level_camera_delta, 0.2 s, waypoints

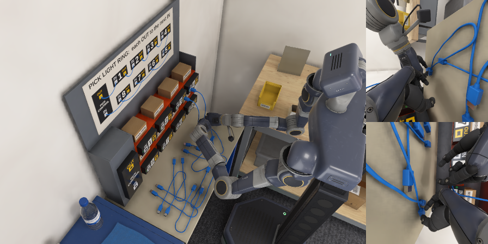R 171 1258 1096, -6 70 71, -100 0 -8, 4, tips 16 33 123, 16 61 124, 6 44 74, -10 40 65, -21 39 59. L 101 1223 1002, -40 76 52, -80 0 -61, 22, tips 15 -21 124, 15 -72 126, 7 -43 74, -10 -40 66, -21 -40 59. Base. Camera 1280, 1 76 65, 100 -1 0

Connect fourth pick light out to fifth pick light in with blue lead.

R500509500500500500506t499496501i499505501m500500501r500500501l500500501 L500500500500500500499t501501500i500500500m500500500r500500500l500500499 B500500500
